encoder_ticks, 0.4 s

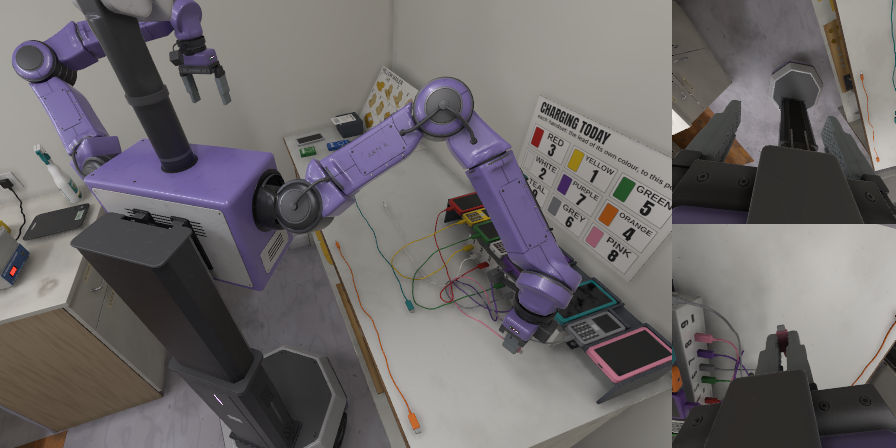R joints 140 43 -83 103 67 -53 9, 65 -678 145, 0 0 -100, -84 54 0, 11. L joints 156 43 60 107 97 120 -167, 388 172 487, 0 0 -100, 0 -100 0, 94. Torso joints 834. Base. Camera -364 -493 828, 68 30 -67, 33 -94 -9
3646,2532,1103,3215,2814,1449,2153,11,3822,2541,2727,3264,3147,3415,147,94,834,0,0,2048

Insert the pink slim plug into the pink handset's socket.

3648,2598,1099,3084,2772,1398,1999,0,3823,2540,2727,3263,3147,3417,145,94,833,0,0,2048
